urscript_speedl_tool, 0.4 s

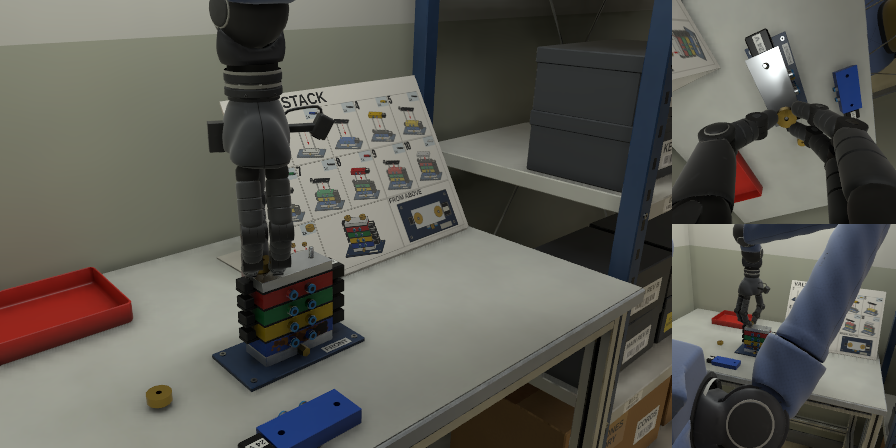R -86 287 656, 0 100 0, 26 0 -97, 15, tips 0 -19 176, 15 19 178, -15 18 177. Base. Camera 427, 0 36 93, 100 0 0

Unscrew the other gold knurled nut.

speedl(in_tool([-0.005, 0.000, 0.000, -0.01, 0.02, -1.82]), a=5)
rq_move(255)
set_thumb([0.000, 0.000, 0.000])
set_index([0.000, 0.000, 0.000])
set_middle([0.000, 0.000, 0.000])
set_base([0.000, 0.000, 0.000])
